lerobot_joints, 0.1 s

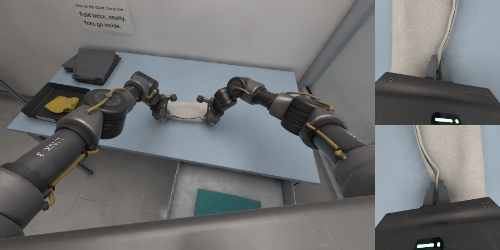R joints 56 21 -72 62 -56 -21 33, 623 -151 822, 23 27 -93, 96 -21 18, 9. L joints 68 -9 -115 17 -45 25 26, 658 33 821, 10 -34 -94, -96 21 -18, 7. Torso joints 847. Base. Head -6 56. Camera 118 -7 1531, 56 -6 -83, -10 -99 0
{"right_j1.pos": 56.0, "right_j2.pos": 21.3, "right_j3.pos": -71.7, "right_j4.pos": 61.6, "right_j5.pos": -56.1, "right_j6.pos": -21.4, "right_j7.pos": 33.2, "right_grip.pos": 8, "left_j1.pos": 68.3, "left_j2.pos": -9.2, "left_j3.pos": -115.0, "left_j4.pos": 16.6, "left_j5.pos": -45.2, "left_j6.pos": 25.3, "left_j7.pos": 25.7, "left_grip.pos": 7, "t1.pos": 847.4, "forward.pos": 0.0, "left.pos": 0.0, "turn_left.pos": 0.0, "pan.pos": -5.9, "tilt.pos": 56.1}

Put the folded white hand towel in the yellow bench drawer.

{"right_j1.pos": 56.4, "right_j2.pos": 22.6, "right_j3.pos": -71.4, "right_j4.pos": 65.6, "right_j5.pos": -56.5, "right_j6.pos": -23.8, "right_j7.pos": 34.6, "right_grip.pos": 5, "left_j1.pos": 69.0, "left_j2.pos": -3.0, "left_j3.pos": -100.9, "left_j4.pos": 27.9, "left_j5.pos": -49.4, "left_j6.pos": 11.0, "left_j7.pos": 20.2, "left_grip.pos": 4, "t1.pos": 847.0, "forward.pos": 0.3, "left.pos": 0.0, "turn_left.pos": 0.0, "pan.pos": -6.0, "tilt.pos": 56.1}
